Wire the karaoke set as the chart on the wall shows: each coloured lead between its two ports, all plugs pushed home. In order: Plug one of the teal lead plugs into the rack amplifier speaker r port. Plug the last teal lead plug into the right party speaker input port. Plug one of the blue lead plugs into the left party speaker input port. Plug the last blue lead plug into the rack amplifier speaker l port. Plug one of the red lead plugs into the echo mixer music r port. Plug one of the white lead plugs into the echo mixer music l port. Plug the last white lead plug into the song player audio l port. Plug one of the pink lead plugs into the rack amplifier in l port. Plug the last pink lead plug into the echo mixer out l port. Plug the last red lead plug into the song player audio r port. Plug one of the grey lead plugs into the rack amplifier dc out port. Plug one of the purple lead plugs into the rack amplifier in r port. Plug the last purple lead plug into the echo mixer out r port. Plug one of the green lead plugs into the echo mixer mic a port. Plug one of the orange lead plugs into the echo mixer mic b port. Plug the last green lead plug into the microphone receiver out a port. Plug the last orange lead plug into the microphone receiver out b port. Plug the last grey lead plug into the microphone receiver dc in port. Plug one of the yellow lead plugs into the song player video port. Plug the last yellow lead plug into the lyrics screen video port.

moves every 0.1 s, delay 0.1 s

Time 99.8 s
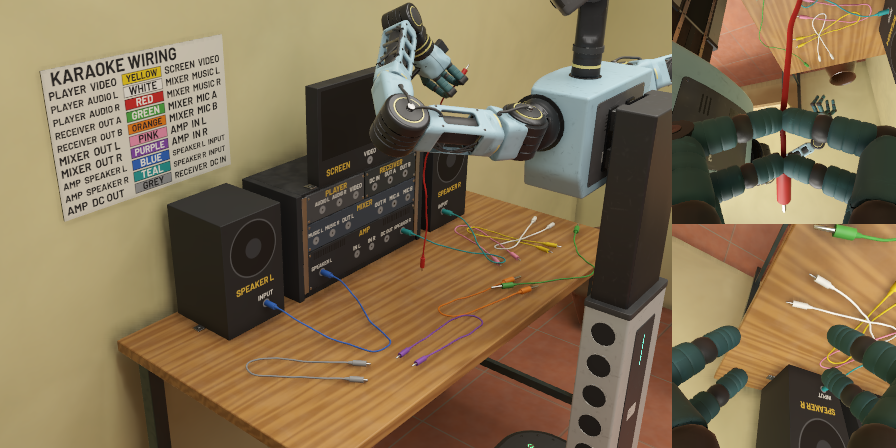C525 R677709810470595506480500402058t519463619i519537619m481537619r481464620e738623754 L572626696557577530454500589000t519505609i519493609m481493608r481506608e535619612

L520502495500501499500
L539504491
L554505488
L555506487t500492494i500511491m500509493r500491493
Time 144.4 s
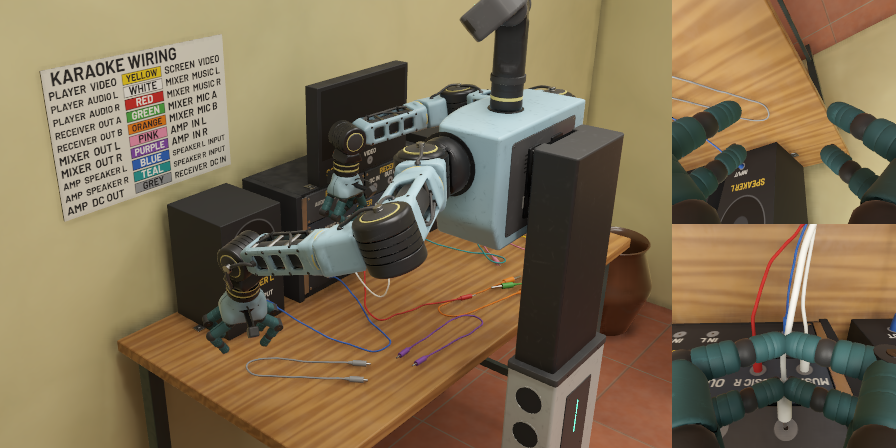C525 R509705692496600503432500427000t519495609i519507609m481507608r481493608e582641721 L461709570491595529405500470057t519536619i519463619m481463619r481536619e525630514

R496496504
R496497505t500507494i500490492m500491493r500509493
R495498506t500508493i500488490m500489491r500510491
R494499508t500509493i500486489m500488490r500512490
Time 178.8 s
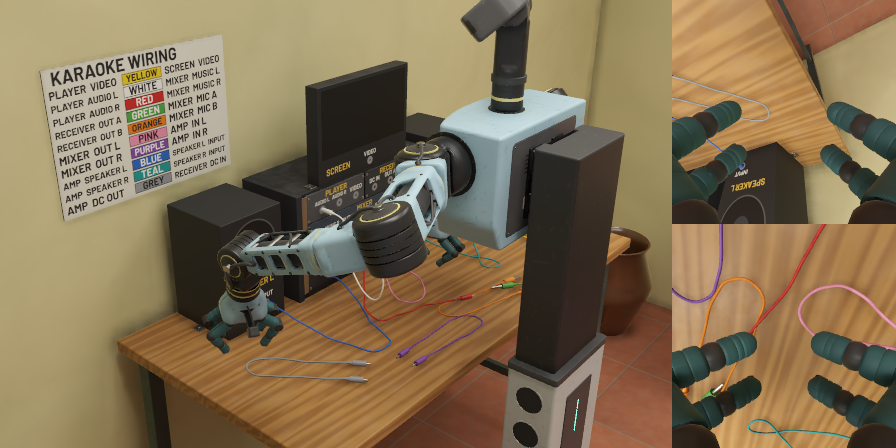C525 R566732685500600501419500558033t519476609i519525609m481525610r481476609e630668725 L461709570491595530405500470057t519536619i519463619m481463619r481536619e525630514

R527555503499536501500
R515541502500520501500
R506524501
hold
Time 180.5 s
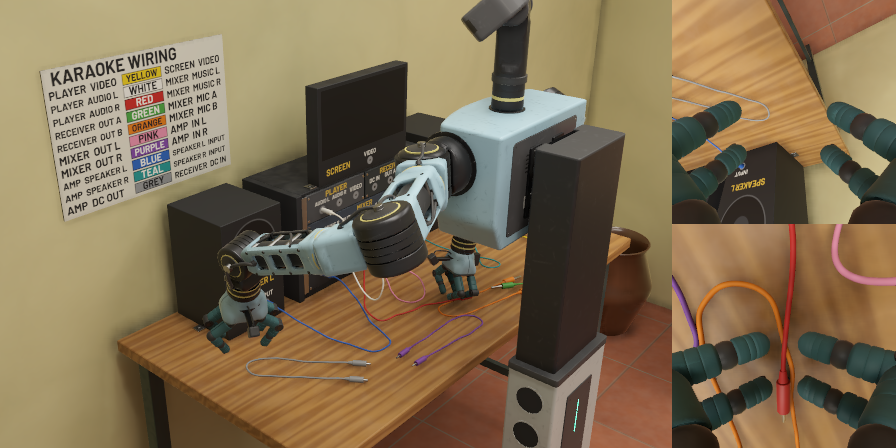C525 R576755686485599493460500592015t519484608i519516608m481516608r481485608e647668720 L461709570491595530405500470057t519536619i519463619m481463619r481536619e525630514

R501510500t500498501i500502502m500502502r500497502
R501509500i500503502
R501507500t500497502r500496503
Rt500499501
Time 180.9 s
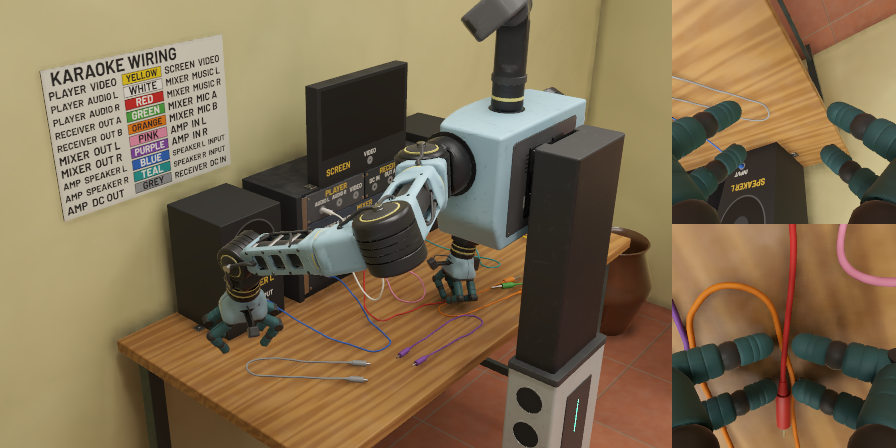C525 R576758686484598493461500592012t519485608i519513608m481514608r481486607e646669720 L461709570491595529405500470057t519536619i519463619m481463619r481536619e525630514

R501504500m500502502
Rm500502503r500497503
hold
Rm500502504
Rm500503504r500496504
hold
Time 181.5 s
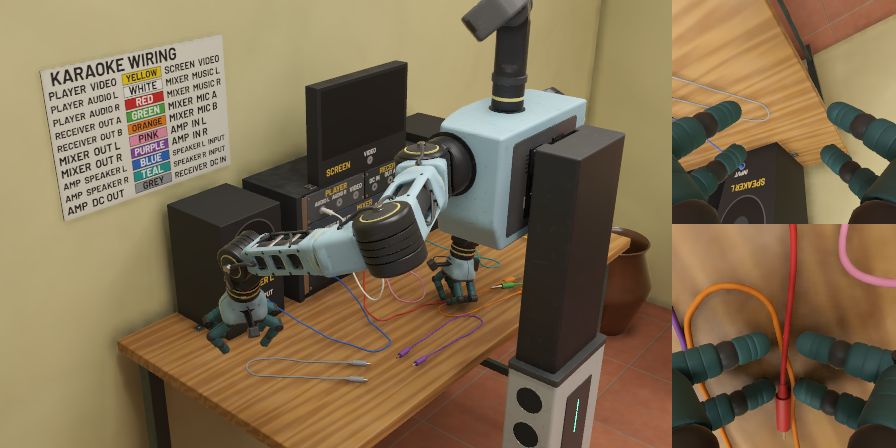C525 R576758686485599493461500592015t519484609i519515609m481514607r481486607e646670720 L461709570491595530405500470057t519536619i519463619m481463619r481536619e525630514

Rm500504505r500496505
R501505500t500505500i500495500m500498503r500502503
R502507500m500497502r500503502
R502508501500500502500t500505500r500503502
Rt500505500i500495500m500497502r500503502
Rt500505500i500495500m500497502r500500502
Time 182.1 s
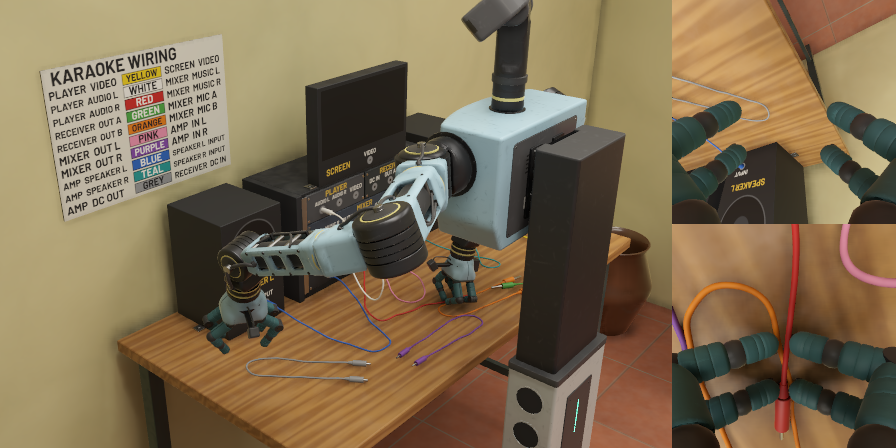C525 R576759686484599494461499592004t519490609i519510609m481511606r481490606e646670719 L461709570491595530405500470057t519536619i519463619m481463619r481536619e525630514

Rt500505500i500495500m500498503r500497503
Rt500505500i500495500m500503503
Rt500505500i500495500
R502506500t500505500i500495500
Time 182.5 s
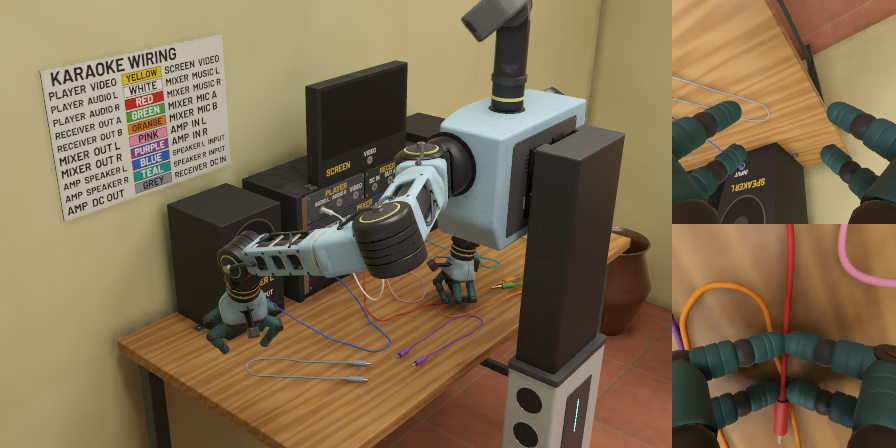C525 R576759686484598494461499592000t519495610i519507610m481509606r481489605e646670719 L461709570491595530405500470057t519536619i519463619m481463619r481536619e525630514

Rt500505499i500494499r500497504
R502504501t500501499i500497498
R502500501t500506494i500490491m500495499r500504499
R502493501t500511490i500483484m500489494r500511494
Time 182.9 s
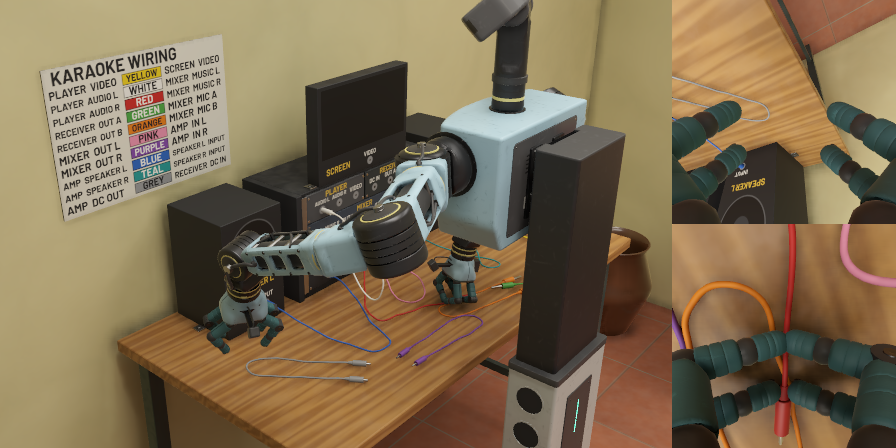C525 R576759686483598493461499592000t519495610i519507611m481510606r481490606e646670719 L461709570491595530405500470057t519536619i519463619m481463619r481536619e525630514

R502486501t500514487i500480479m500484489r500515489
R501478500
R501473499t500513489i500481482m500488491r500512491
R501476499t500513488i500480481m500488490
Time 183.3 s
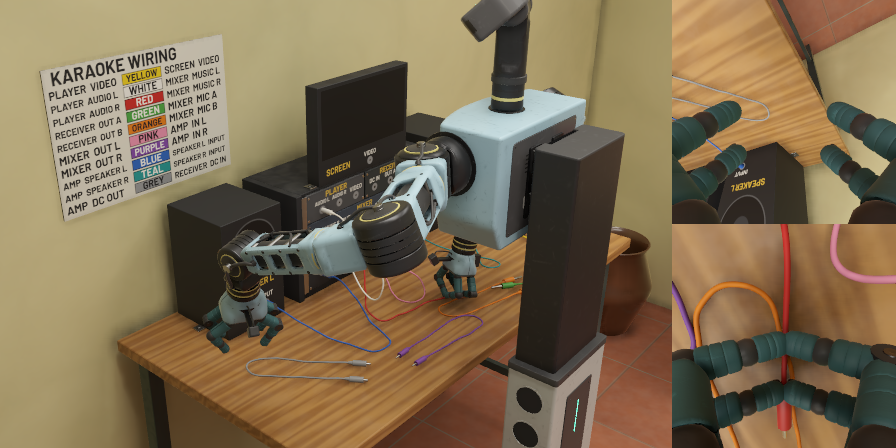C525 R576753686483598493461499592000t519496609i519506610m481506606r481493605e648667720 L461709570491595529405500470057t519536619i519463619m481463619r481536619e525630514

R501485500i500480480m500488489r500512490
hold
hold
hold
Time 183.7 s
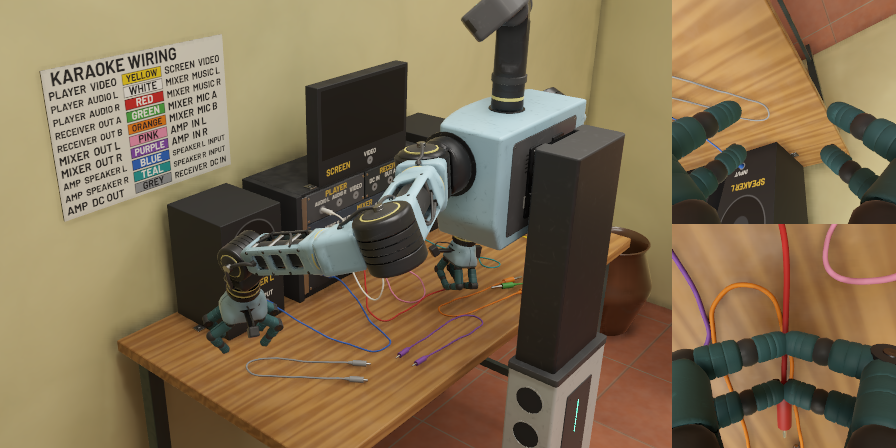C525 R576749686483598493461500592000t519496609i519506610m481506606r481493606e649665721 L461709570491595529405500470057t519536619i519463619m481463619r481536619e525630514

hold
R501491500
R498480501500498500500
R487464504500490499500
R474453508501478497500e477491514
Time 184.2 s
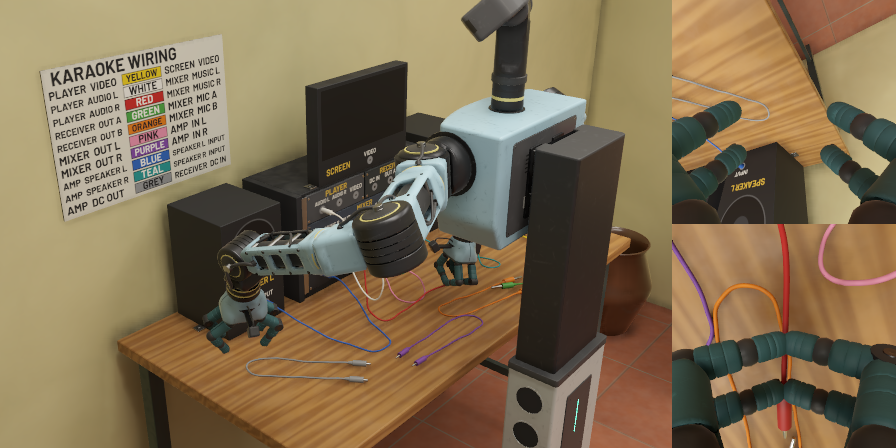C525 R576745686483598493460499591000t519496609i519506610m481506606r481493606e649664722 L461709570491595530405500470057t519536619i519463619m481463619r481536619e525630514

R458450513503462496500
R445452517504448495500r500513489
R438455520505439495500
R437455522506435495500
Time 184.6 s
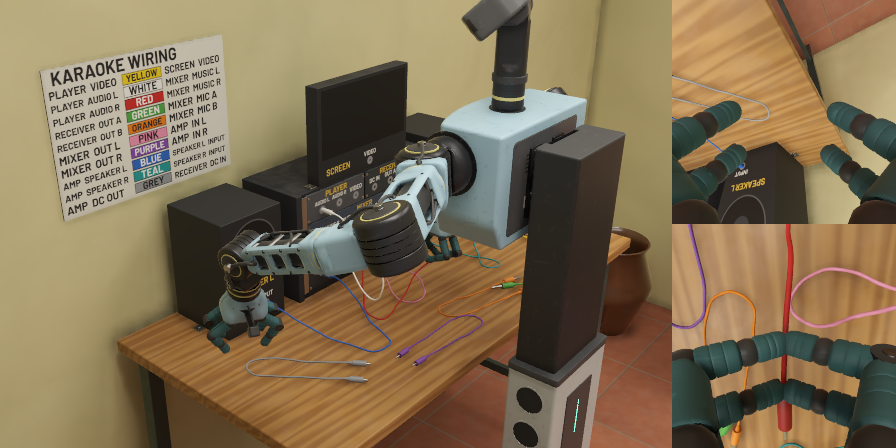C525 R562730691491599491425499566000t519496609i519506610m481506606r481493606e639663726 L461709570491595529405500470057t519536619i519463619m481463619r481536619e525630514

R439452520507434497500
R442447516507434499500
R447440508508434501500e438472502
R452439502508435502500i500480480e445468500
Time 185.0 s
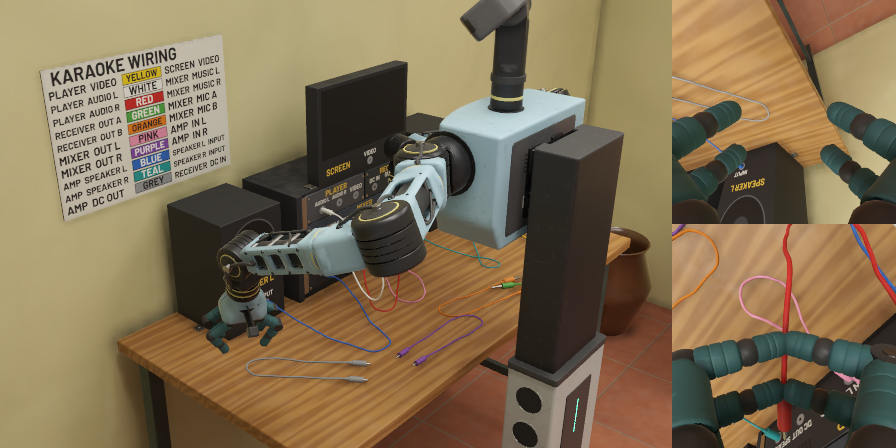C525 R542714697500600495400500497000t519496609i519506610m481506606r481493606e615660729 L461709570491595529405500470057t519536619i519463619m481463619r481536619e525630514

R454455503507439503500
R455478507506447503500
R465500510504463503500
R477513510502479502500
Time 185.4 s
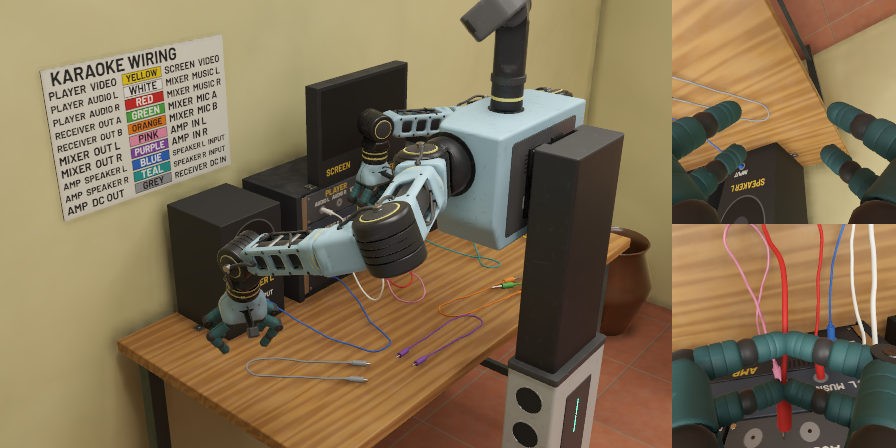C525 R526701699498600502424500435000t519496609i519506610m481506606r481493606e599651729 L461709570491595529405500470057t519536619i519463619m481463619r481536619e525630514

R490514508
hold
hold
R502501500501500501500
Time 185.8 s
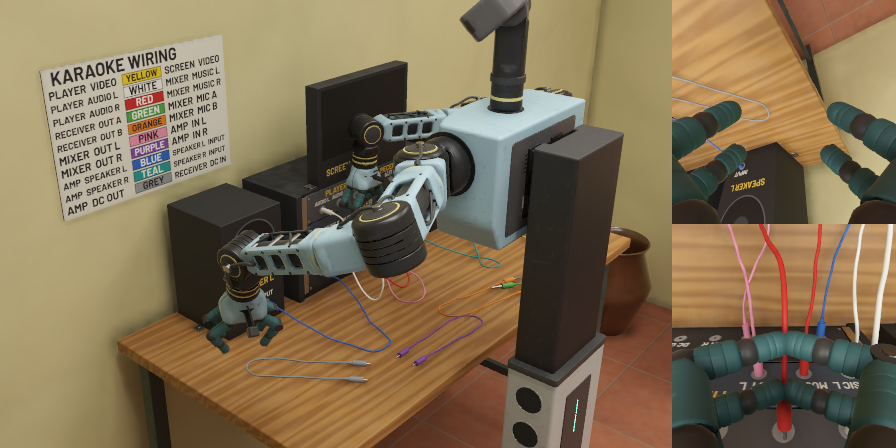C525 R521704702497600503432500426000t519496609i519506610m481506606r481493606e595651727 L461709570491595529405500470057t519536619i519463619m481463619r481536619e525630514

hold
hold
hold
hold
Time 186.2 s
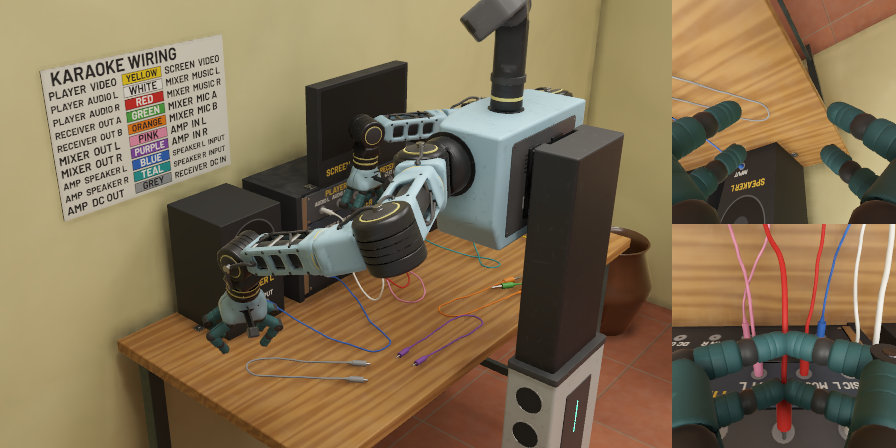C525 R521705701496600504432500426000t519496609i519506610m481506606r481493606e595651727 L461709570491595530405500470057t519536619i519463619m481463619r481536619e525630514

hold
hold
hold
R501501501
R500503502
